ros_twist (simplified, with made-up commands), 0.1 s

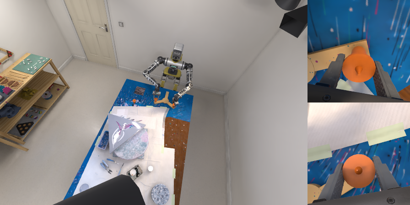R 584 -126 851, 56 10 -82, 18 -98 0, 48. L 579 148 830, 0 0 -100, 84 54 0, 48. Base. Camera 1725 28 2489, -55 -9 -83, -26 96 7

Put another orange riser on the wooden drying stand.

right_twist: {linear: {x: 0.000, y: -0.002, z: -0.015}, angular: {x: 0.00, y: 0.00, z: 0.00}}
right_gripper: {position: 0.038}
left_twist: {linear: {x: 0.000, y: 0.000, z: 0.000}, angular: {x: 0.00, y: 0.00, z: 0.00}}
left_gripper: {position: 0.038}
cmd_vel: {linear: {x: 0.000, y: 0.000}, angular: {z: 0.00}}
